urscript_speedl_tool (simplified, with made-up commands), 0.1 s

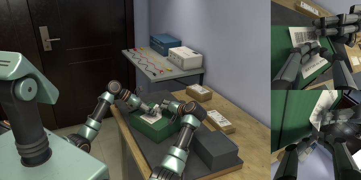R 129 608 947, -42 41 81, -73 -68 -4, 6, tips 0 -12 145, 12 11 147, -12 11 146. L 71 626 929, 82 57 -10, 20 -44 -88, 0, tips 0 7 145, 12 -3 146, -12 -1 145. Base. Camera 772, -1 47 88, 100 3 0

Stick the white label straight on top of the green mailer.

right: speedl(in_tool([0.000, 0.000, 0.000, 0.00, 0.00, 0.00]), a=5)
right: rq_move(237)
right: set_thumb([0.000, -0.021, 0.011])
right: set_index([0.000, 0.020, 0.007])
right: set_middle([0.000, 0.000, 0.000])
left: speedl(in_tool([0.000, 0.000, 0.000, 0.00, 0.00, 0.00]), a=5)
left: rq_move(255)
left: set_thumb([0.000, 0.000, 0.000])
left: set_index([0.000, 0.000, 0.000])
left: set_middle([0.000, 0.000, 0.000])
set_base([0.000, 0.000, 0.00])
